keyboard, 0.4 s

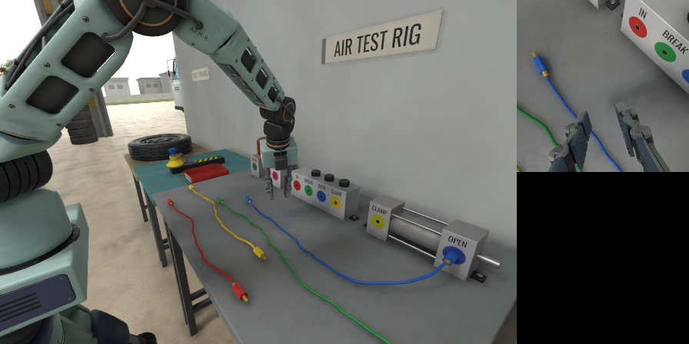R 50 317 684, 2 94 34, 99 -5 9, 36. Base. Camera 409, -2 34 94, 100 5 0

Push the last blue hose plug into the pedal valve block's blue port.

> a66 f2 w63 k1 q12 j2
